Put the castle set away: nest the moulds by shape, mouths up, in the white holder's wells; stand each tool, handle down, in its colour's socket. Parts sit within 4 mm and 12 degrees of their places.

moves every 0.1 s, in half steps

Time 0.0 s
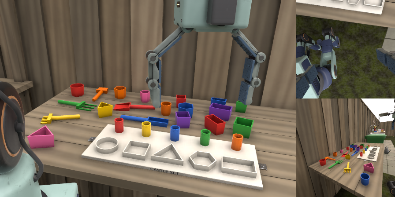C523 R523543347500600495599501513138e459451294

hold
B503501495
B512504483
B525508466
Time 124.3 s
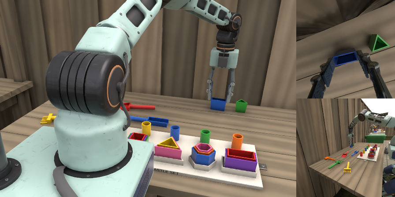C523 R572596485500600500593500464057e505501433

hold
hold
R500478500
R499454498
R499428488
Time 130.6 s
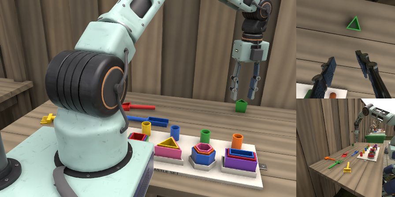C523 R586584461500600499599501517053e514490422

R534508594504488499500
R525516570
R515522541502498499500
R507516519
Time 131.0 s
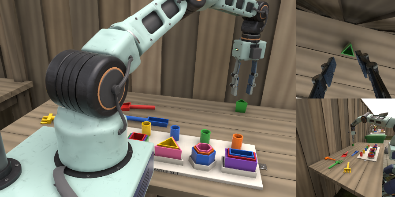C523 R592588479499600499597501524053e524506426

hold
hold
hold
R502514499
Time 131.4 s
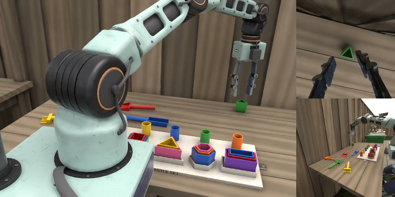C523 R592588480499600500597501524053e524507426

R502526499
R502532499
R502526499501498498500
R502520499
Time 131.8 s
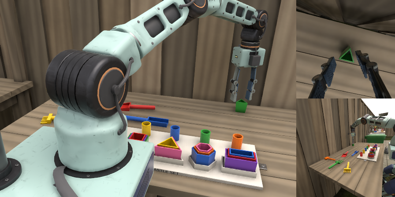C523 R592594480500600500597500525053e524509426

R500512500
R500508500
Re495506505
hold
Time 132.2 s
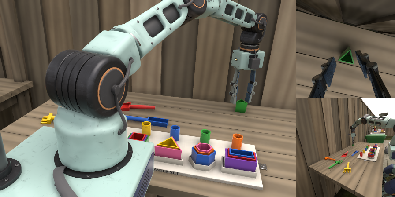C523 R592596480500600500597499525053e523509427

R500500500500500500480
hold
hold
hold
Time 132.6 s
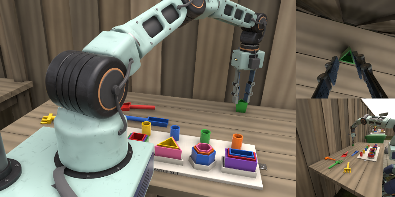C523 R592596480500600501597500525037e523510427

hold
hold
R500500500500500500495
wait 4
R500478500
R499454498
R495432491
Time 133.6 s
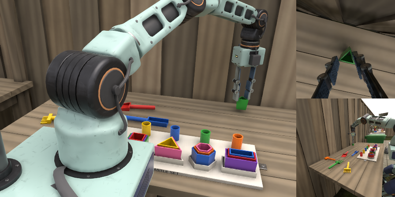C523 R592591480501600501597499525036e523507426

R491426482
R484430465
R477442446
R468460426
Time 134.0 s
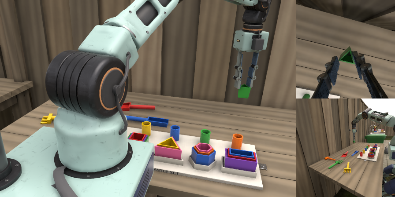C523 R589577473501600501597499525036e517493422

R461474411e446416469
R457488404e447424465
R456496400e454432459
R458500397e460438453
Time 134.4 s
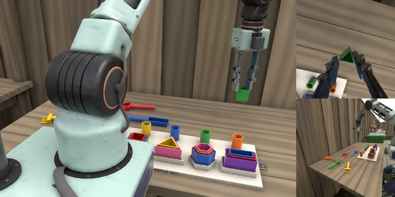C523 R580573452501600501597499525036e505475414

R458500399497498503500e466444451
R459506403e470452452
R461512411e475462455
R472518435e483476469
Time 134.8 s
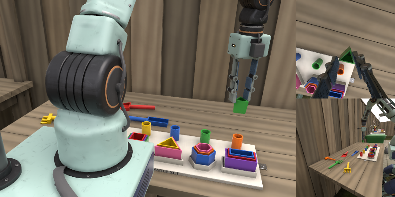C523 R572574431500600501597500526036e498464403

R484520463e495490489
R493516483e499498498
hold
hold
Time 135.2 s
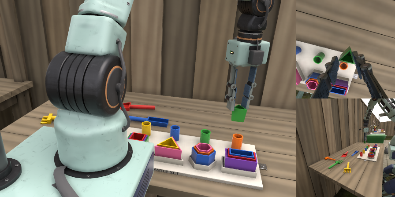C523 R569577426500600500597500526036e498463401

hold
B499501500
B497503500
B492508500
B487514500
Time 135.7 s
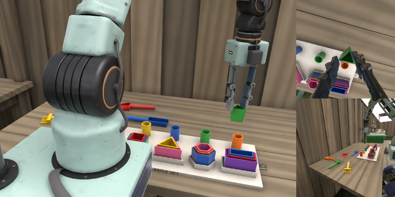C523 R568577425500600500597501526036e496463400

B482520500
B478525500
B474529500
B472532500
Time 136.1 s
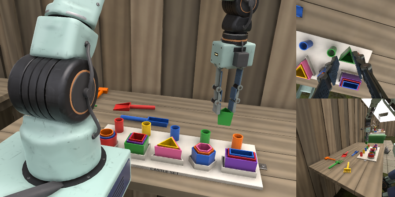C523 R555577419500600500597500526036e483463394

B470534500
B468535500
B468535500
B468535500
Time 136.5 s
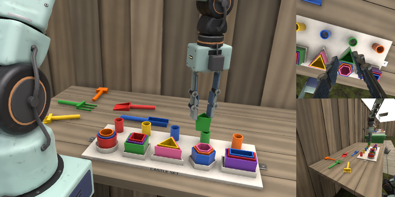C523 R537577410500600500597500526036e465463385

B470533500
B473530500
B476527500
B480522500
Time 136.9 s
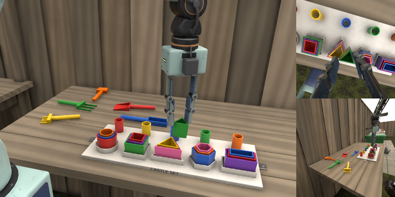C523 R521577402500600500597500526036e449463376

B485517500
B490511500
B496505499
hold
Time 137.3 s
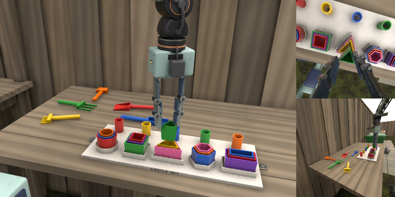C523 R514577398500600500597500526036e443463373

hold
hold
hold
R499514504
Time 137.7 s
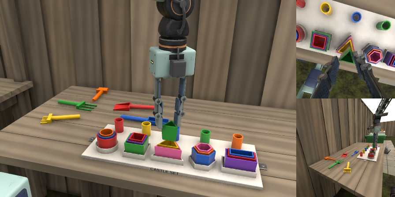C523 R515577399500600500597500526036e443463373

R500528506
R501538504
R501538502
R500538500
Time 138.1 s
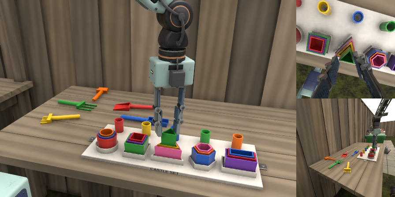C523 R515585400500600500597501526036e445466377

R500534500
R500526500
R500518500
R500508500
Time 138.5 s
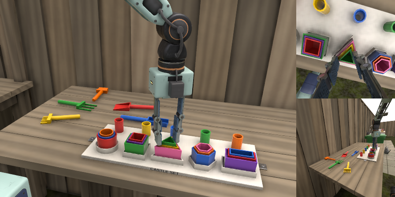C523 R515590400500600500597500526036e448468378

R500502500499500498510
R500500500499500498506
hold
hold
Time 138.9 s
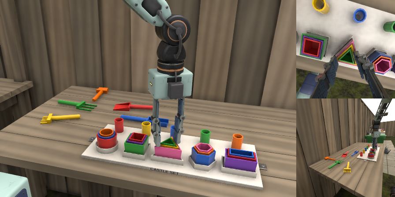C523 R515591400500600500597500526042e447468379

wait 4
R502500501
hold
R500500500
hold
hold
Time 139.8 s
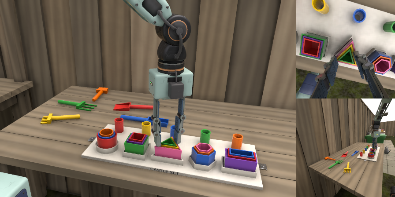C523 R515591400500600500597500526043e447468379

R499482502
R495466505500500500497
R478468525500502500500
R457480547
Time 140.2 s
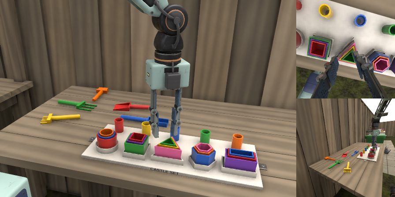C523 R512585403500600500597500525040e444466377

R441492566500506500500e459498515
R433500574500510500500e454504523
R430506577501510502500e457508524
R426506580501510502500
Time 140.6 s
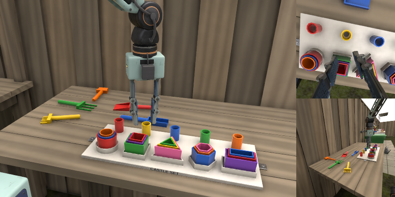C523 R497585419500600500598500519040e435466381

R426506580500512500500
R428506580500512500500
R428506578501512502500
R430504577502512501500
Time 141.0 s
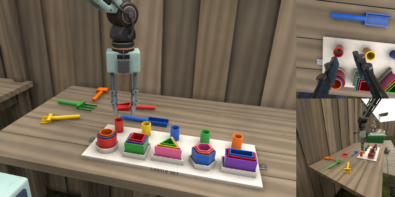C523 R481586437500600499600500509040e427469387

R428506580502512499500e458522530
R428506580500512500500e457528532
R428506580500512500500
R430506577500512500500
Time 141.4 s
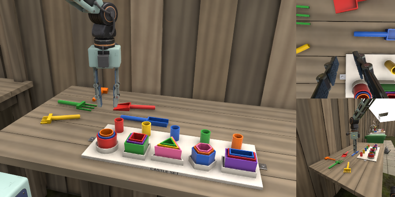C523 R466588454501600499600499500040e418475393

R428506580502512501500
R428506580502512501500
R428504580502512499500
R428504580500512500500e470546533
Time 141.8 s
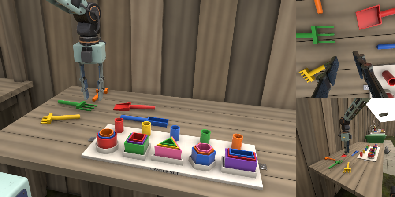C523 R450589471500600500600500491040e411483400

R428506580501512502500e472552535
R430508579502512501500
R434510576502508499500
R438514569502506499500
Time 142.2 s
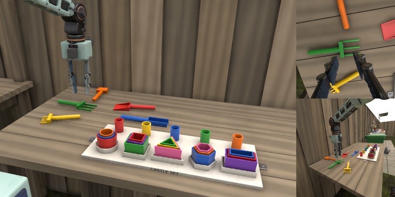C523 R435591488501600499599499483040e407495407

R457522549
R473524530
R489516513
hold
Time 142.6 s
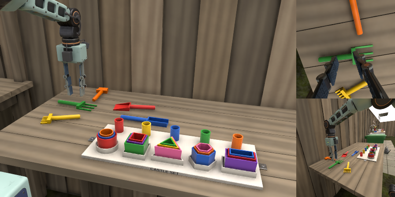C523 R430595494500600500598500482040e406503411

hold
hold
B501499500
B509497500
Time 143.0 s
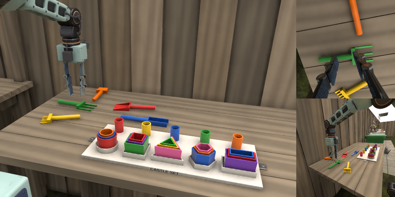C523 R430594494500600500598500482040e407503411

B522492500
B537487500
B547484500
B550483500
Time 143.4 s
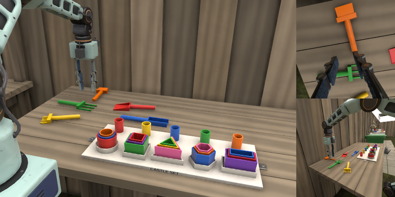C523 R440594508500600501598500482040e415502423

B547483500
B538486500
B525491500
B510497499
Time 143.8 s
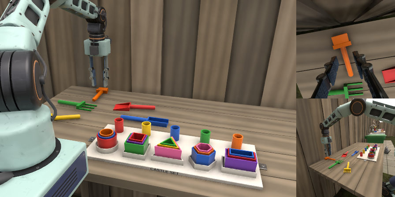C523 R449595521500600500598500482040e425503438

hold
hold
hold
hold
hold
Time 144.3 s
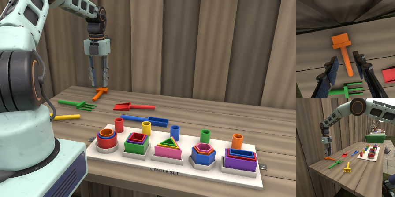C523 R449594520500600500598500482040e425503438

R496518501
R494536500
R496544499
R498540501500498500500
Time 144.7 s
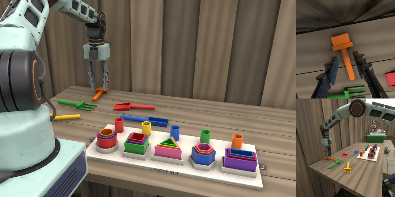C523 R448599520500600500598500482040e425505439

R500532500
R500520500
R500508500
hold
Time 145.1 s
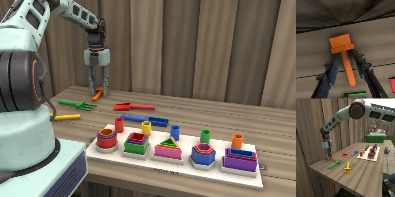C523 R448605520500600500599500483040e425507440

hold
R500500500500500500460
hold
hold
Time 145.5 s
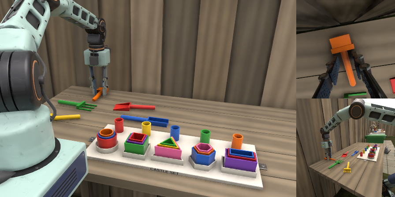C523 R448605521500600500599500483027e425507440

hold
hold
hold
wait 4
R499502498
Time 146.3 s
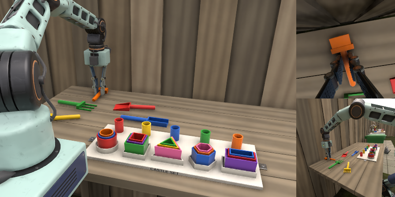C523 R448605521500600500599500483014e425507440

hold
hold
hold
R498484501
R500466500500504500500
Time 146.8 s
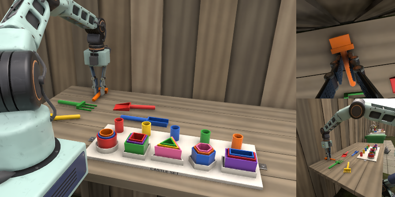C523 R448605520500600500599500483014e425507440

R502460499500516500500
R506468498500530500500
R512480499498548501500
R518486497498560501500
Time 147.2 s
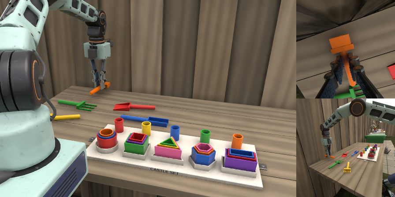C523 R449598520500600500594500467014e425504439

R526492497500566500500
R528496495500568500500e496506501
R528498495500568500500
R526500495500568500500
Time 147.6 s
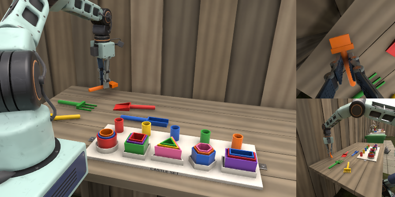C523 R454596519500600500567500426014e425505439

R528498496499570498500
R528500495499570498500
R526502495500568500500
R526504495500566500500
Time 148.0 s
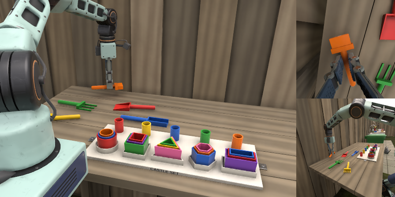C523 R460596518500600500521500402014e426506440

R524506496500560500500
R522508496500550500500
R518514497500536500500
R512520497500520500500e497514505
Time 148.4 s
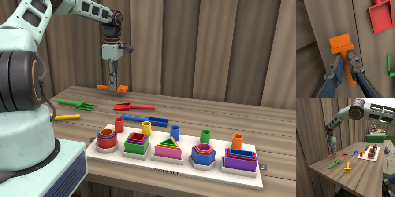C523 R465598517500600500477500403014e428508441

R506514498499508498500
hold
hold
hold
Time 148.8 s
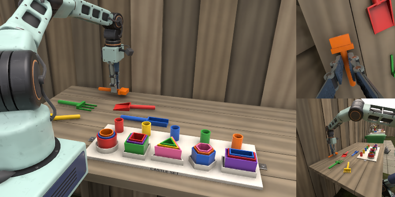C523 R466600517500600499474500403014e427509441

R500510500
R500522500
R502524499502500501500
R502518499
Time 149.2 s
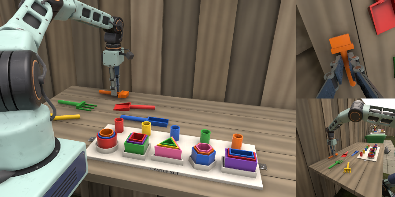C523 R466604517500600500474500403014e427511441

R500508500500500500500
R499504502500500500525
R501500502500500500500
hold
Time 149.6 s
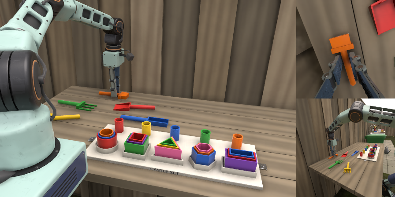C523 R466605517500600500474500403027e427511442

hold
hold
hold
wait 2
R500482500
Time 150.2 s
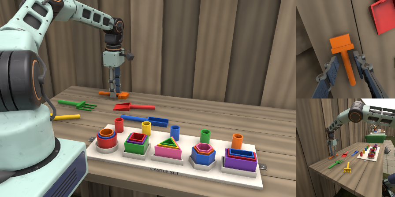C523 R466605517500600500474500403039e427511442

R499466498501500502500
R501462498504500514500
R506470498508500529500
R508474498511500547500
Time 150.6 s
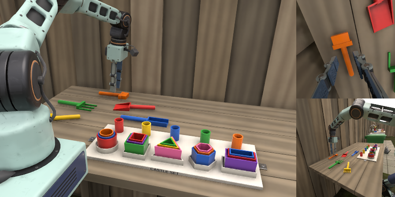C523 R467598517489599503474500403039e432506440

R508474498514500558500
R504474501517500562500e604504494
R500476500516500560500
R498484501513500548500
